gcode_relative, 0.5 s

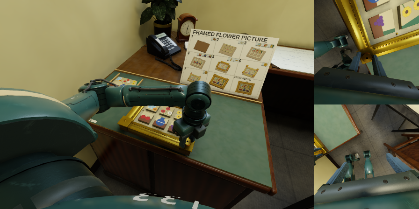R 373 -185 1047, 0 0 -100, 0 -100 0, 110. L 398 148 817, 0 1 -100, 94 -35 0, 34. Base. Head 37 43. Camera 95 50 1273, 58 44 -68, 61 -80 0

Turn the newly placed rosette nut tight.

T2 G91 G1 X0.6 Y-0.3 Z0.1 A-0.2 B0.1 C-58.3 S0.0
